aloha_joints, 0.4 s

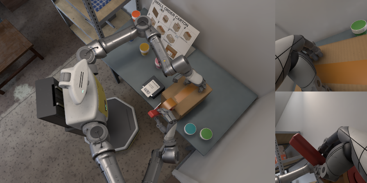R joints 83 96 -112 135 48 60 82, 416 -185 378, -40 92 -4, 69 33 64, 17, tips 15 31 134, 25 65 135, 7 63 134, -11 60 130. L joints 83 38 -68 104 62 -66 51, 673 -47 219, 1 -3 -100, -80 60 -2, 77, tips 11 -4 134, 25 -98 135, 6 -97 136, -11 -98 131. Torso joints 649. Base. Camera 336 -388 1374, 0 32 -95, 97 -21 -7
[1.442, 0.669, -1.195, 1.822, 1.083, -1.155, 0.893, 0.75, 0.011, -0.004, 0.134, 0.025, -0.098, 0.135, 0.006, -0.097, 0.136, -0.011, -0.098, 0.131, 1.456, 1.673, -1.949, 2.356, 0.834, 1.054, 1.433, 0.16, 0.015, 0.031, 0.134, 0.025, 0.065, 0.135, 0.007, 0.063, 0.134, -0.011, 0.060, 0.130, 0.649, 0.000, 0.000, 0.000]

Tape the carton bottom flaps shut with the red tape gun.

[1.422, 0.672, -1.201, 1.831, 1.050, -1.136, 0.905, 0.72, 0.011, -0.007, 0.134, 0.025, -0.098, 0.135, 0.006, -0.097, 0.136, -0.011, -0.098, 0.131, 1.486, 1.700, -1.879, 2.390, 0.871, 1.067, 1.357, 0.02, 0.006, 0.063, 0.121, 0.022, 0.047, 0.128, 0.007, 0.057, 0.132, -0.011, 0.057, 0.129, 0.649, 0.000, 0.000, 0.000]
